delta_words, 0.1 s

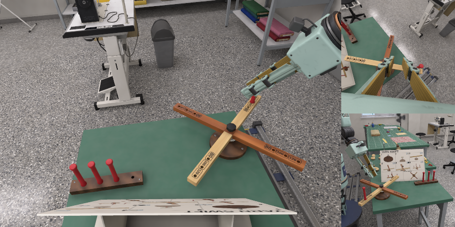R 227 406 542, -48 80 36, 58 -2 81, 33. Camera 623, -4 68 73, 100 5 0

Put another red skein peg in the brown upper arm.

R left 52 up 9 near 18 ccw 5
